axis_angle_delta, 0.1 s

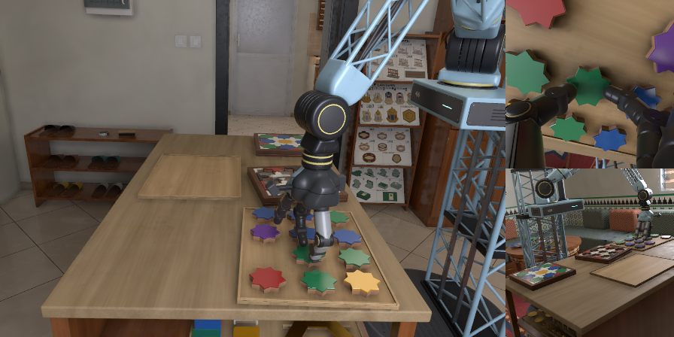R 557 464 41, -1 0 -100, 28 -96 0, 35, tips 0 -30 175, 30 114 165, 0 29 177, -30 114 165. Base. Camera 680 1173 466, 0 -94 -34, -100 -2 4

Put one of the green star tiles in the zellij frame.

position: 0.0 0.0 0.2; rotation: -0.98 -0.22 -0.04 0.2; gripper: 2.0; thumb: 0.0 0.8 -0.2; index: 0.0 -0.2 0.1; middle: 0.0 -1.5 -0.4; ring: 0.0 -0.2 0.2
base: 0.0 0.0 0.0
